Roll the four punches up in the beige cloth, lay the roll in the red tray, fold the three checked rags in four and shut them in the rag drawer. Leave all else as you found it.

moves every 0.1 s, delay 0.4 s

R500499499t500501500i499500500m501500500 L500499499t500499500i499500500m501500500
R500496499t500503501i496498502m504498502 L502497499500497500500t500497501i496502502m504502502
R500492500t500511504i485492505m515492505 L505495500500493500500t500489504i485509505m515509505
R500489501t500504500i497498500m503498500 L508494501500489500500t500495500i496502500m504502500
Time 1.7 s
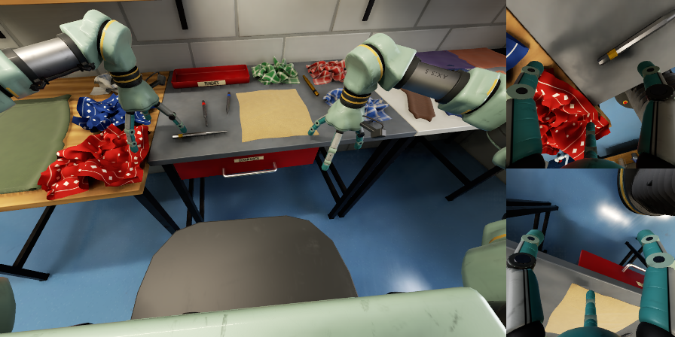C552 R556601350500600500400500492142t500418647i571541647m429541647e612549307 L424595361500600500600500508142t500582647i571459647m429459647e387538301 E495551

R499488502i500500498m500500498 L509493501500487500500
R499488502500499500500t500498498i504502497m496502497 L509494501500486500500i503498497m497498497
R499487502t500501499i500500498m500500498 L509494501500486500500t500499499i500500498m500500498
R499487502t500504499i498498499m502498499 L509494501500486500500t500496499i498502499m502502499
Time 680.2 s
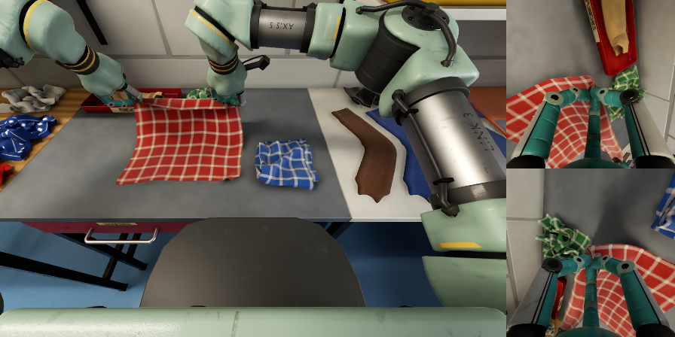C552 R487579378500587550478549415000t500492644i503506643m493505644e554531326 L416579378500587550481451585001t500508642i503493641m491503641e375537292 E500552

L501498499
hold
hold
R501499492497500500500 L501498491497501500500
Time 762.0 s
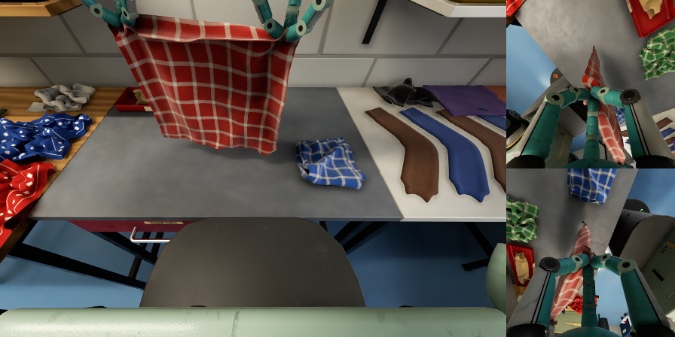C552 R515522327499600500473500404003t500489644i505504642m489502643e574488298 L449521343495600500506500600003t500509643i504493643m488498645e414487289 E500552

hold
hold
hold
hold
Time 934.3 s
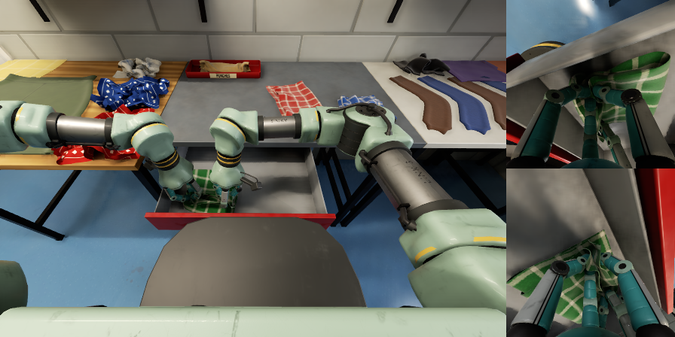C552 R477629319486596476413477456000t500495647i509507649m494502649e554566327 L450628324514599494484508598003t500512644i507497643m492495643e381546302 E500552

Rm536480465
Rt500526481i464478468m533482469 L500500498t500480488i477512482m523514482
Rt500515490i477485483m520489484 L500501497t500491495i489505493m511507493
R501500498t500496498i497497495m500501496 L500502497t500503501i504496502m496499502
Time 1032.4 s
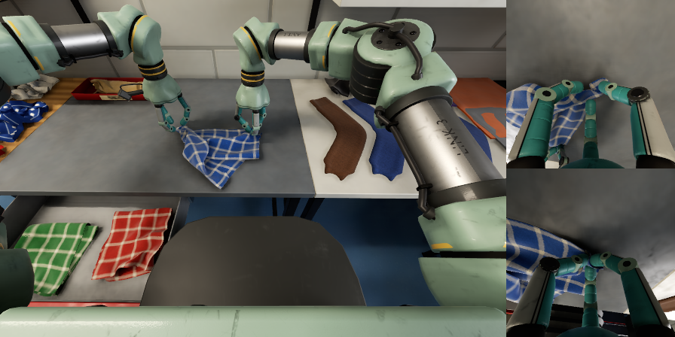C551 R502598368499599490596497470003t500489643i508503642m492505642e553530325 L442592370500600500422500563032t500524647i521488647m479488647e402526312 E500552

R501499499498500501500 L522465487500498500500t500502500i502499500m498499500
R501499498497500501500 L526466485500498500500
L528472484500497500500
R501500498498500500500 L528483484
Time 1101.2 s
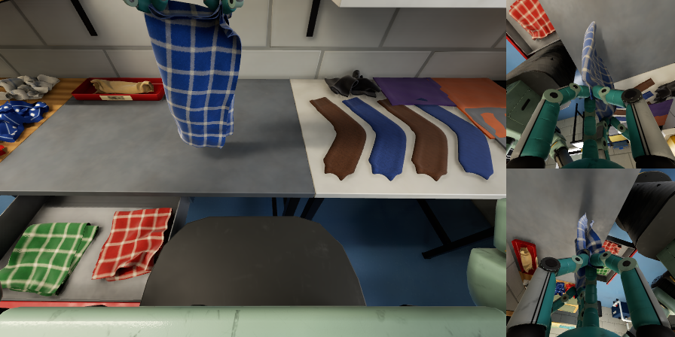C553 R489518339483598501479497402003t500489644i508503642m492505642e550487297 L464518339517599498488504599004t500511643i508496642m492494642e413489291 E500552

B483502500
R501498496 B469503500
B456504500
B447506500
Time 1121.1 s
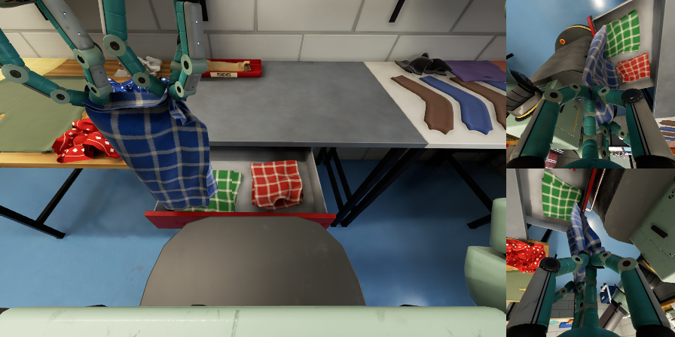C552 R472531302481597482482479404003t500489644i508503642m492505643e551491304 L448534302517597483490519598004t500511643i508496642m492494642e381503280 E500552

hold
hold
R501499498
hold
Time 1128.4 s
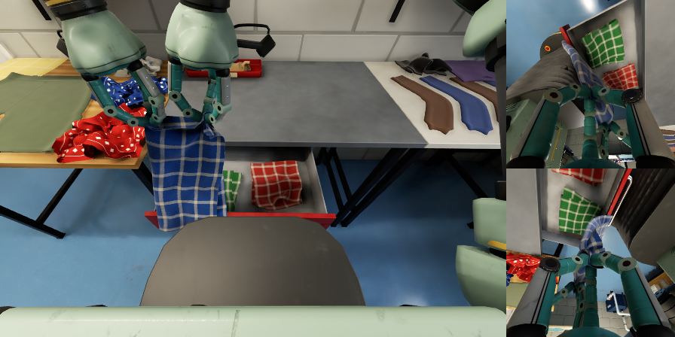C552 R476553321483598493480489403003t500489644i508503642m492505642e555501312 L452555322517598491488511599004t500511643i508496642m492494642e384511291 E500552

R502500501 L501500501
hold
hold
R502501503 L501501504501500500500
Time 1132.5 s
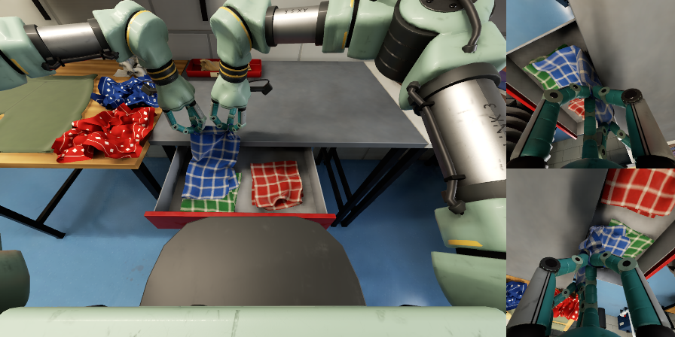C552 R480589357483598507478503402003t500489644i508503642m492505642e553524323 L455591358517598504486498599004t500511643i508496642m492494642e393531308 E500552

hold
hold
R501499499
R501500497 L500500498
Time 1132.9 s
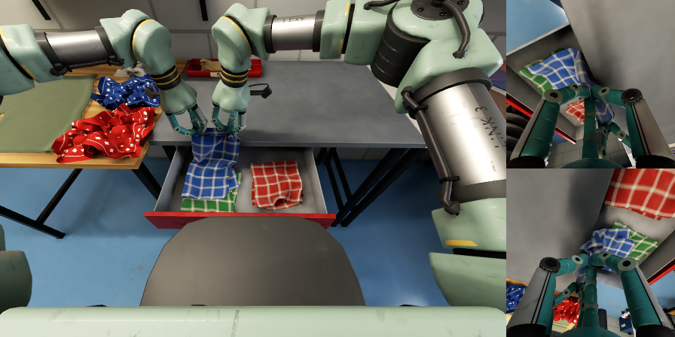C552 R482592357483598509475504403003t500489644i508503642m492505642e555526321 L457595358517598505488497599004t500511643i508496642m492494642e394533309 E500552

R501502496 L500502496
R501504495 L500504495
R501505495499500500500 L500504494
R500505494 L499504494499500500500
R500505494 L499504494
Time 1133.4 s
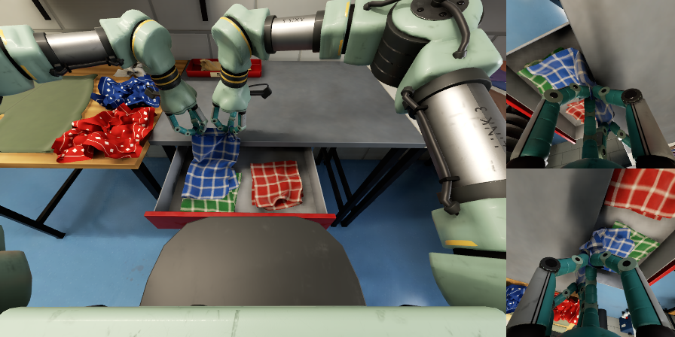C552 R480592358483598508477504403003t500489644i508503642m492505642e553525323 L455594359517598506486497599004t500511643i508496642m492494642e393532308 E500552

R500504494 L499504494
R500504494 L500504494
R501504494 L500504494499500501500
R501505494499499500500 L500504494
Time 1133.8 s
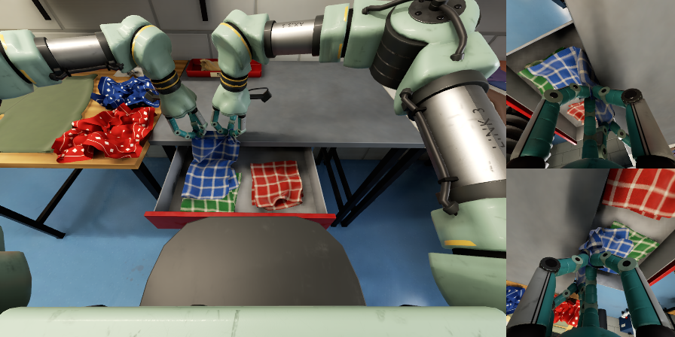C552 R479594357483598508477504403003t500489644i508503642m492505642e553526324 L455596357517598505486497599004t500511643i508496642m492494642e392533308 E500552

R501505494 L500504494
R500505495 L500504494
R500504495 L499504494
R500504495 L499504494
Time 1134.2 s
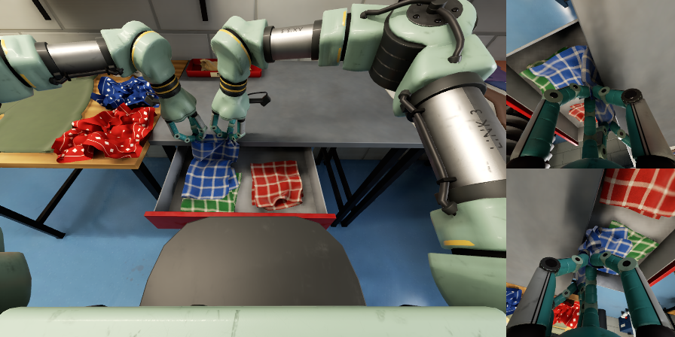C552 R479595355483598507478503403003t500489644i508503642m492505642e554527324 L455598355517599504486498599004t500511643i508496642m492494642e391534308 E500552

R500504494499500500500 L499504494
R501505494 L500504495499500500500
R501505494 L500504495
R501505494 L500505494
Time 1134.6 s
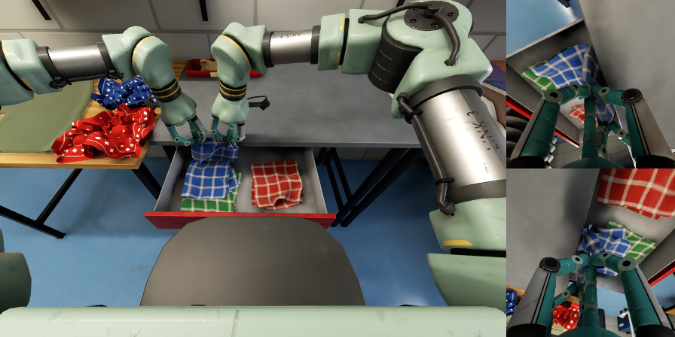C552 R479597354483598506478503402003t500489644i508503642m492505642e554528324 L454599354517599504486499599004t500511643i508496642m492494642e390535307 E500552

R500504494 L500504494
R500504494 L499504494500500501500
R500504494499500500500 L499504494e500500500
R500505494 L499504494499500501500
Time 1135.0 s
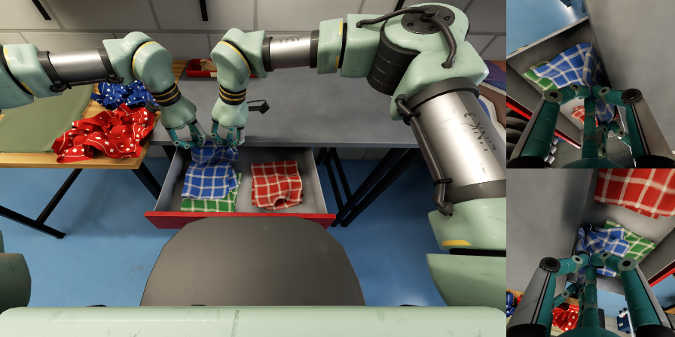C552 R479599352483598505478502402003t500489644i508503642m492505642e554529325 L454601352517599503486500599004t500511643i508496642m492494642e389536307 E500552

R500505495 L500504494
R500505495 L500504494
R501504495 L500504494
R501504494 L500504495
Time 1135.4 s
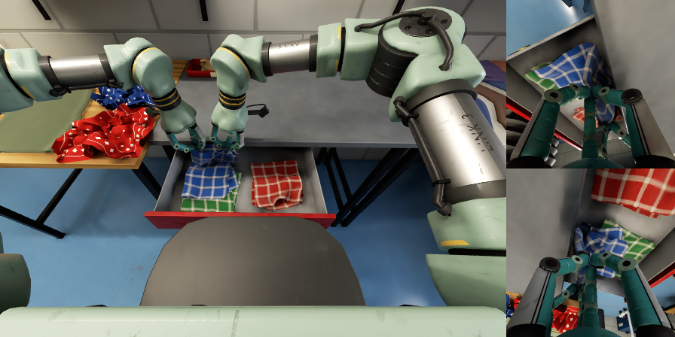C552 R478601351483598505478501402003t500489644i508503642m492505642e554530325 L454603351516599503486500599004t500511643i508496642m492494642e389536307 E500552

R501504494499500500500 L500504495
R500505494 L500504494499500500500
R500505494 L499504494
R500505494 L499504494
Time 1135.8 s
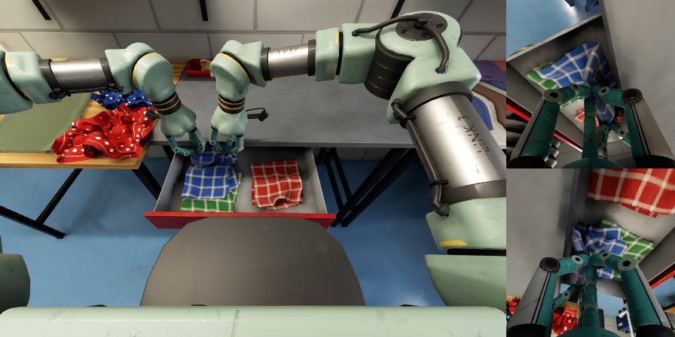C552 R478603349483598504478501402003t500489644i508503642m492505642e554531325 L453605349516599502486500599004t500511643i508496642m492494642e388537306 E500552

R500504494 L499504494
R500504495 L500504494
R500504495499500500500 L500504494499500501500
R500505495 L500504494
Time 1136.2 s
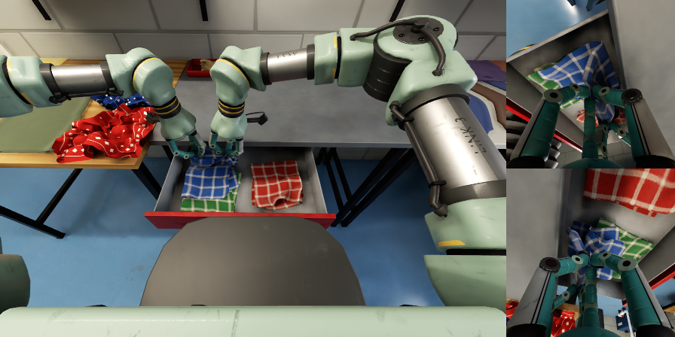C552 R478605348483599503478500402003t500489644i508503642m492505642e554532325 L453607348516599501486501599004t500511643i508496642m492494642e387538306 E500552

R500505494 L499504494
R500505494 L499505494
R500505494 L499504495
R500505494499499500500 L500504495
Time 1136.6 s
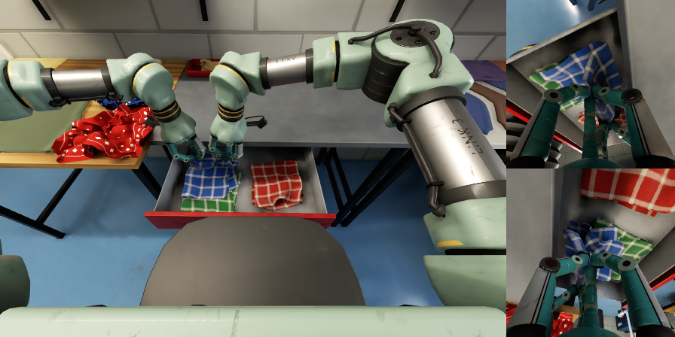C552 R477607346483599503478499402003t500489644i508503642m492505642e554533326 L453608346516599500486502599004t500511643i508496642m492494642e387539306 E500552

R501504494 L500504495
R501504495 L500504494499501500500
R501504495 L500504494
R500505495 L500504494
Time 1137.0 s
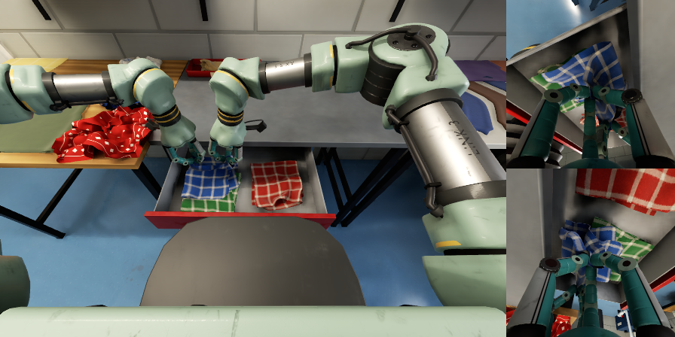C552 R477609345483599502478498402003t500489644i508503642m492505642e553535326 L452610344515599500486502599004t500511643i508496642m492494642e386540305 E500552

R500505494 L499505494
R500505494499500499500 L499505494
R500504494 L499504494499500501500
R500505494 L500504494
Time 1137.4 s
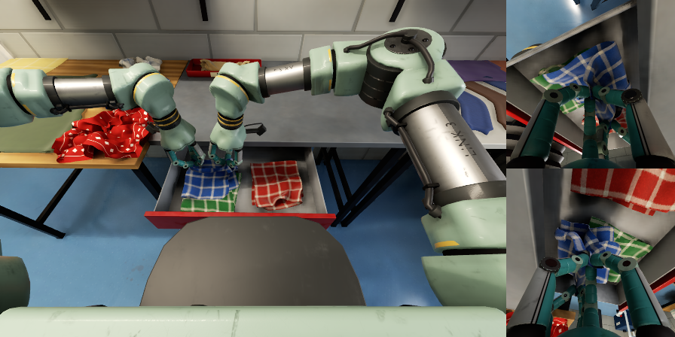C552 R477611343483599501479498402003t500489644i508503642m492505642e553536326 L452612343516599499487503599004t500511643i508496642m492494642e386541305 E500552

R501505494 L500504494
R501505494 L500504494
R501504495 L499504495
R500504495499500500500 L499504495
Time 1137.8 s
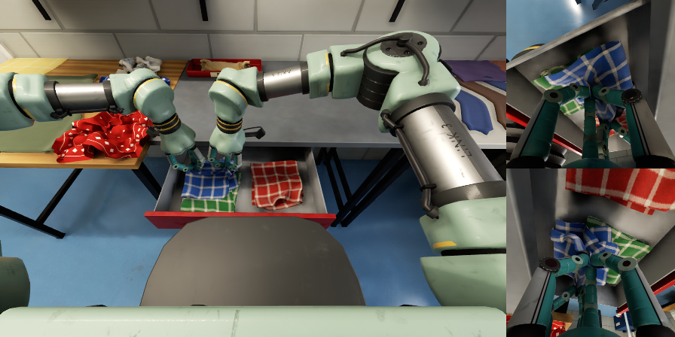C552 R476613342484599500479497402003t500489644i508503642m492505642e553537326 L452614341515599498487504599004t500511643i508496642m492494642e385542305 E500552

R500505495 L499504495
R500504495 L500503495499500500500
L500502496
hold
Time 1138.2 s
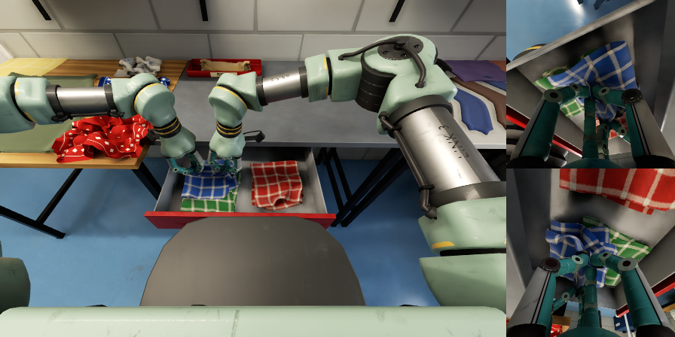C552 R476615340484599500479497402003t500489644i508503642m492505642e552538327 L452616340515599498487504599004t500511643i508496642m492494642e385543305 E500552

hold
hold
hold
hold
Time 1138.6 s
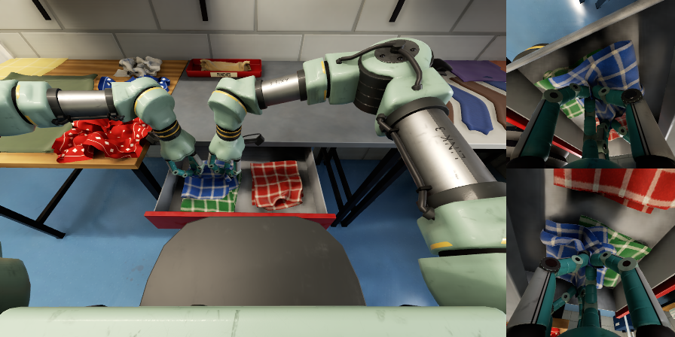C552 R476616339484599499479496402003t500489644i508503642m492505642e552539327 L451617339515599497487505599004t500511643i508496642m492494642e384544304 E500552

R501499499
R501501497 L500500498
R501502496 L500502496
R500504494 L500503495500500501500
R500504494499500500500 L500503494
R500504494 L499503494
R500504494 L499504494
R500504494 L499504494499500500500
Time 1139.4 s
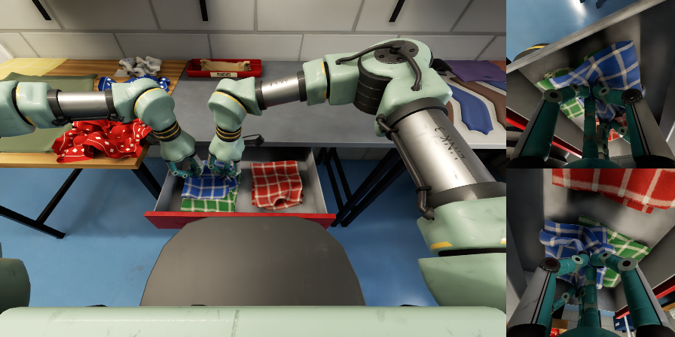C552 R476617338484599499479496402003t500489644i508503642m492505642e552540327 L451618338515599497487505599004t500511643i508496642m492494642e384544304 E500552

R500505493 L499504494
R500504494 L500504494
R500504494 L500504494
R500504494499499500500 L499504494500500501500
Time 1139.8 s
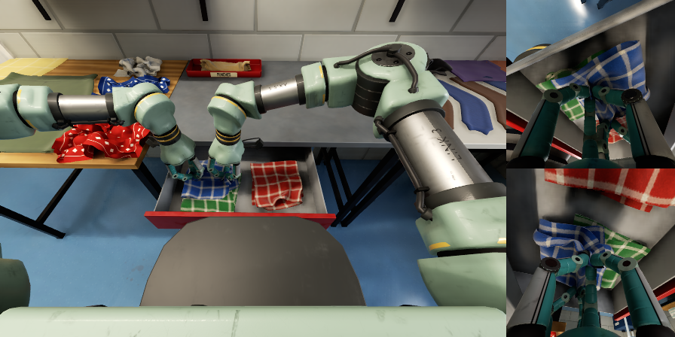C552 R476619337484599498479495402003t500489644i508503642m492505642e552541327 L451619336515599497487505599004t500511643i508496642m492494642e383545304 E500552

R500504494 L499504495
R500504494 L499504495
R501504494 L499504495499500500500
R501504493 L499504494
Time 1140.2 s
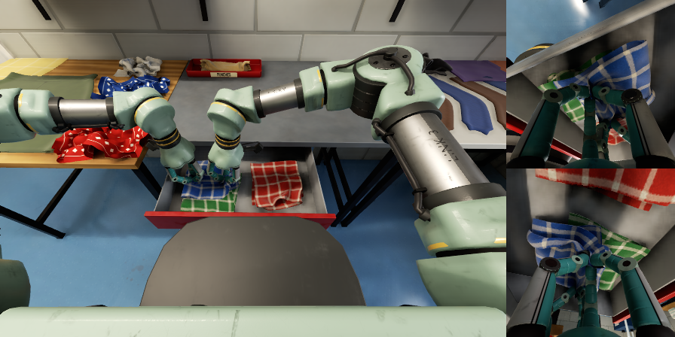C552 R475621335484599498479495402003t500489644i508503642m492505642e551542327 L451621335515599496487506599004t500511643i508496642m492494642e383546304 E500552

R500504494 L500503494
R500505494499500500500 L500503494
R500505494 L500504494500500501500
R500505493 L499504494
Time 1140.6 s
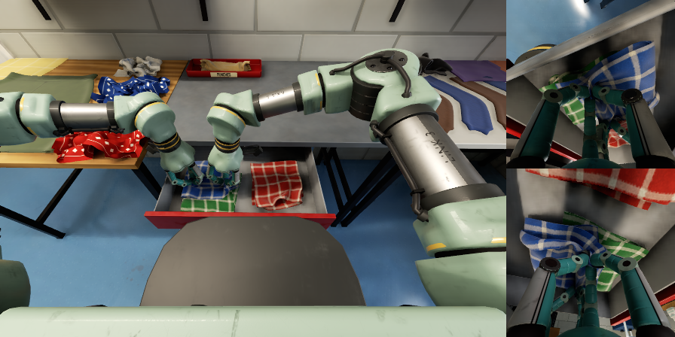C552 R475622333484599497480494402003t500489644i508503642m492505642e551543327 L450623333514599495487506599004t500511643i508496642m492494642e382547303 E500552

R500504494 L499504494499500501500
R500504493 L499504495
R501503494 L500503495
R501502496 L500502496
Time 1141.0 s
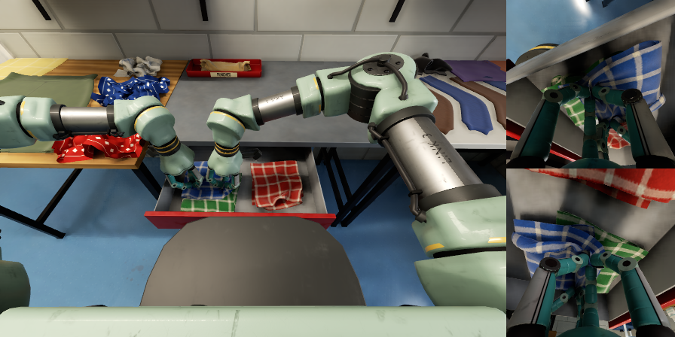C552 R475624332484599496480493402003t500489644i508503642m492505642e551545327 L450625332514599495487507599004t500511643i508496642m492494642e382548303 E500552

hold
hold
R501499499
hold
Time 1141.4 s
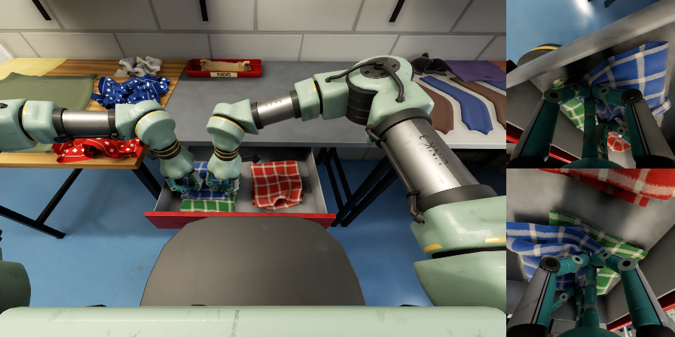C552 R474626330484599496480493402003t500489644i508503642m492505642e550546327 L450626330514599494487508599004t500511643i508496642m492494642e382549303 E500552

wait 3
R501499498t500521487i475487480m525485480 L500498498i476513481
R501499497t500514492i482492488m517489488 L500498497t500487493i483509489m517511489
R501499496t500501499i497500499m503498499 L500498496t500499500i498500500m502503499
R501499496t500493503i507506504m492504504 Lt500508503i508494504m492497504
R501499496t500491503i509507504m491505504 L500498496t500509503i510493504m490496504
R501498496t500489503i511509504m489506504 Lt500510503i511492504m489494504
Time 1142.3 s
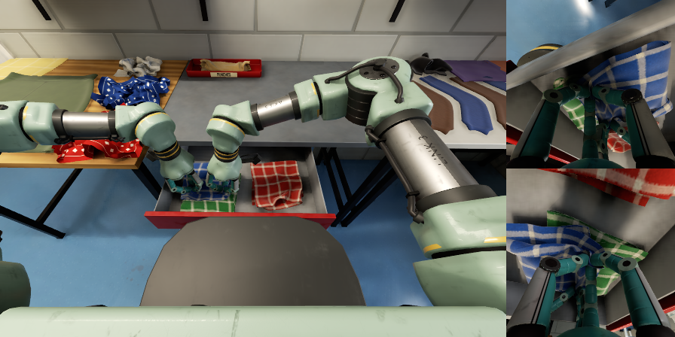C552 R474626330484599496480493402003t500489644i508503642m492505643e550546327 L450627330514599494487508599004t500511643i508496642m492494642e381549303 E500552

R500498496t500495501i506505502m494504502 L501498497t500505501i506496502m494496501
R500498496t500497500i503502500m496502500 L501499497t500503500i504498500m496498500
Ri502501499 L501499497
R500499497t500497499i502501499m497501499 L501499497t500503500i503499500m497499500
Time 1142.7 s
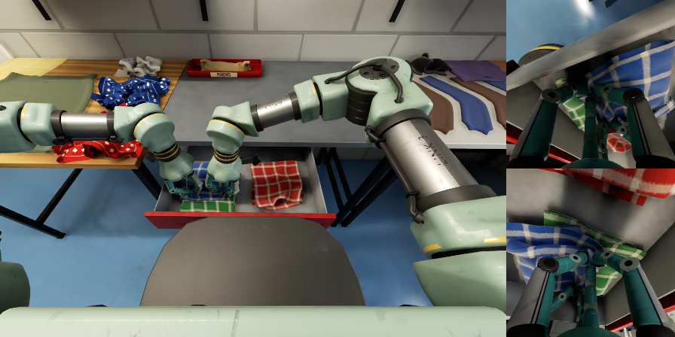C552 R474627329484599496480493402018t500482647i515508646m485509646e550546328 L449627329513599494487508599020t500519646i515491646m485491646e381549302 E500552

R500498497t500497500i503501500m496502500 L501498497m496498500
R500498497t500497500i503501500m494503500 L502498497t500504500i503498500m494497500
R500498497t500497500i503501500m493504500 L502498497m494497500
Rt500496500i503502500m491504500 L503498497t500503500i503498500m492497500
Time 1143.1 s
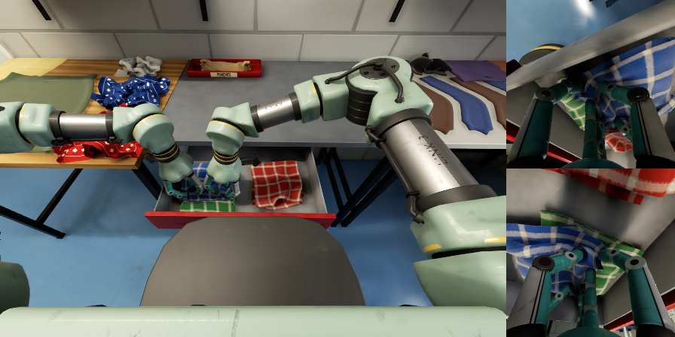C552 R474626328484599496480493402028t500478647i519511646m482511647e550546327 L449627328514599494487508599029t500523647i520489646m481489647e381549302 E500552

R499498498m490504501 Li503498500m491497500
R499498498i502501500m489504501 L503498498m490498501
Rm489503501 Lm490498501
R498498498 L504498498m490498501
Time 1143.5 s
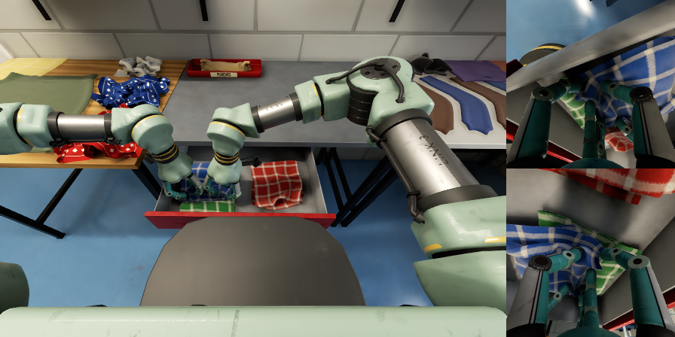C552 R475626327484599496480493402034t500474647i522513646m481513646e551546328 L449626327514599494488508599035t500527647i522487646m480486646e380549301 E500552

Rm490502501
Lm490499501
Rm490501501
Lm490500501
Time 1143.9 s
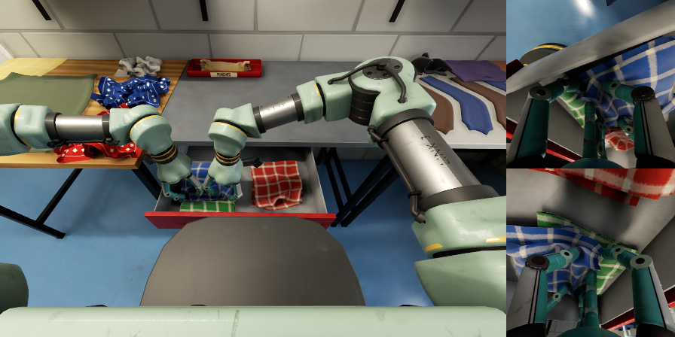C552 R475626327483599496480493402040t500471647i525514646m477515646e552546328 L449626327515599494488508599040t500528647i524486646m477485646e380549301 E500552

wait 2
R498497499m491501500 L504497499
R499495499 L504496499m492500500
R500493499 L504493499
R501490499t500501500m496500500 L504490499
R503486499t500504499i495498499m504498499 L504486500
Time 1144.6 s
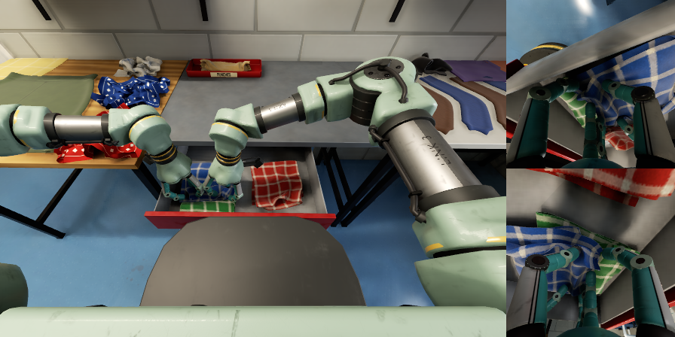C552 R475626327483598496480493402041t500471647i525514646m475515647e552546328 L449626327515599494488508599041t500528647i524486646m475485647e379549301 E500552

R504482499t500501500i499500500m502500500 L504483500m494500500
R506478498 L503478500i500501500m496500500e505484503
R508475498i502501501 L502475500m498500500
R510474498t500499500 L501473500m501500500
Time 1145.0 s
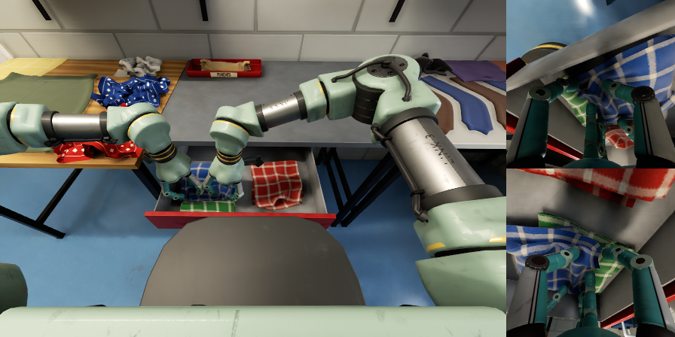C552 R476624327483598496480493402040t500473646i524514646m475514646e553544327 L449624327515599494488508599042t500528647i525485646m473486647e379548300 E500552

R512475499 L500475499m505500500
R513476498 L498476499m506500500
R514477498 L496477499
R516478498 L495478500
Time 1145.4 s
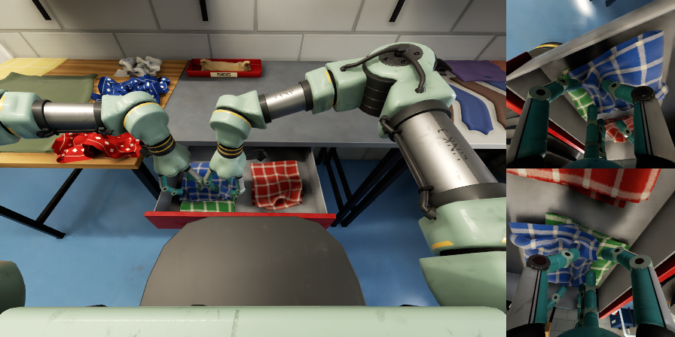C552 R478617326484599496480493402039t500473647i524514647m476514646e555539327 L450617327514599494487508599044t500528647i525486646m469486647e380543301 E500552

R517480497 L494479500
R518481497 L493480500m501500500
R518481497 L492481500
R519482497 L490482500
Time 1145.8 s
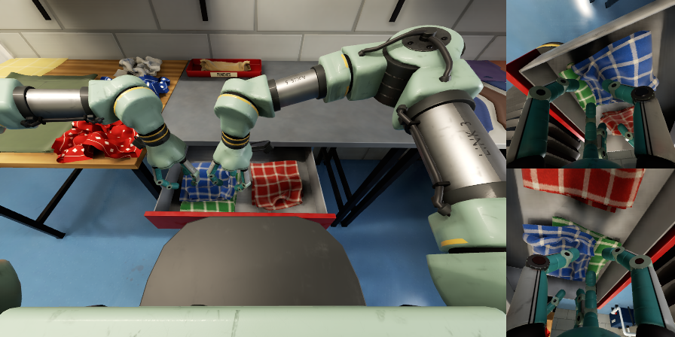C552 R482609326484599496480493402040t500472646i524514647m476514646e560534325 L448610327513599494487508599041t500528647i525486646m475486647e379539299 E500552

R520483497 L487483500
R521484497 L485484501
R521484497 L483484501
R522485497 L481485500
